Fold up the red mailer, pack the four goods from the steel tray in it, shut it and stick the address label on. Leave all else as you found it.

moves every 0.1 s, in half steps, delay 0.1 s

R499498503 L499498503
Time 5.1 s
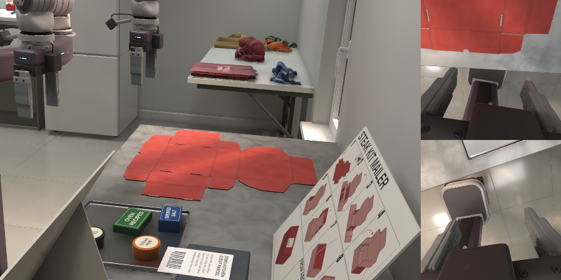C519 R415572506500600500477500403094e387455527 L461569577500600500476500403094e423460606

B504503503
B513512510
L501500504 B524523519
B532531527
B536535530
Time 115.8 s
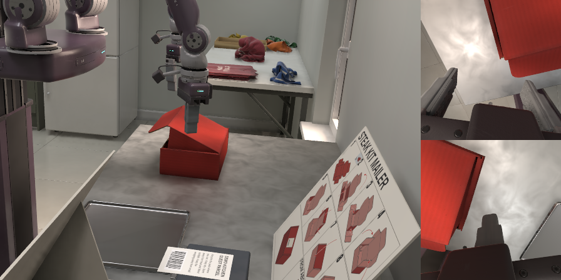C519 R497594551499600500546501411000e458477555 L485582626507600503437506422094e444468640

R598510522500420498500 L496490431505568495500
R593514529500422498500 L497492429503568495500
R574524550501422498500 L497494429503568493500
R550534572501426496500 L497498429504570493500
R529538588499446496500 L496504431504568493500
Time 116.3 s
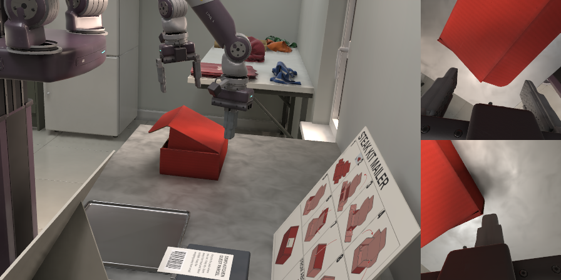C519 R522600563499600500596501472000e470497562 L484580605515599501403515483094e441468629

R516542593500470498500 L495516435505564495500
R508546593501486498500 L497540451501540498500
R502546586 L499562469498514499500
R487540559 L501568485498502499500
R474530531 L499560496
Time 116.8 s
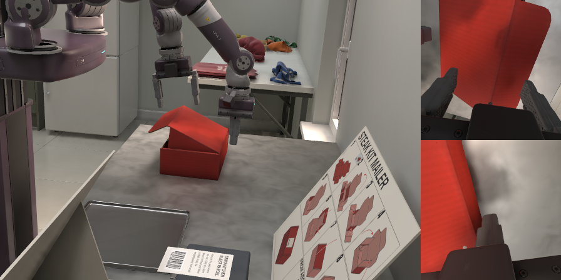C519 R524612584500600500599500487000e472509576 L484592594517599498402517514094e445477620

R478516511 L502542500499500494500
L506526499498500490500
R496498501 L508518498498500492500
L512516499498500492496
L516510498497500486500
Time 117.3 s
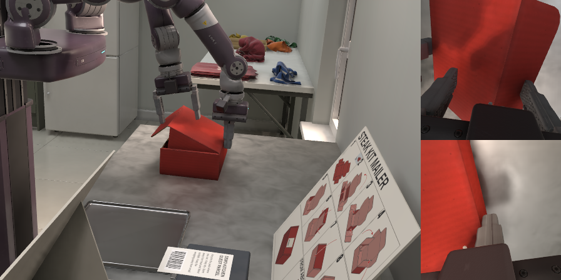C519 R521614586500600500599500486000e472509577 L486600593522598497403522514092e446483619

L518502498496500482486
L516498498498500482500
L514496499498498482488
L512498497498498484500
L510498498499500486489
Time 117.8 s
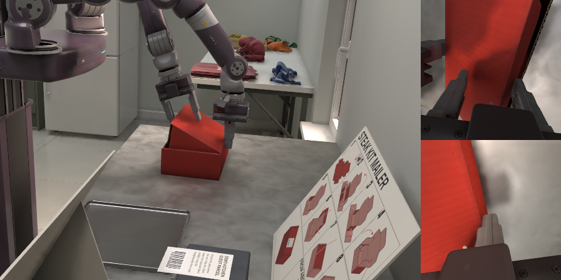C519 R521614586500600500599500486000e472509577 L490601593536593495408536513065e441489622

L506498499
L502498500499500496500
hold
L500500500
hold
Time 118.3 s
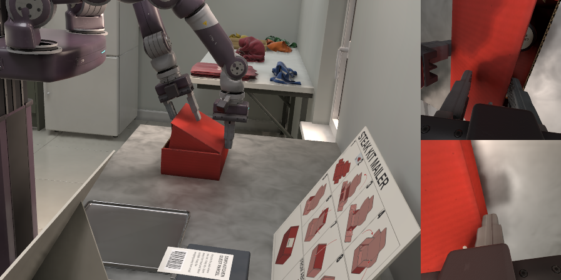C519 R521614586501600500599499486000e472509577 L491601593540591495409540513054e438492624

hold
L498508500500500502500
L494516501501500504496
L490520502501500506500
L486520501502500508500
L480522503500500510500
